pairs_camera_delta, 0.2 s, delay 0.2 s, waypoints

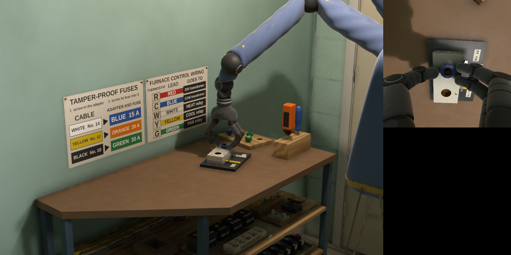R 134 76 2335, 1 96 29, 91 11 -40, 33, tips 0 -29 159, 15 27 160, -15 27 160. Camera 808, -1 -96 -29

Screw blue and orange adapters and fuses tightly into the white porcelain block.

position x=+0 y=+1 z=-2 rotation rx=-0.6 ry=-46.4 rz=-14.1 grip=+1 thumb thumb_x=+0 thumb_y=-1 thumb_z=-1 index index_x=+0 index_y=+0 index_z=+0 middle middle_x=+0 middle_y=+0 middle_z=+0
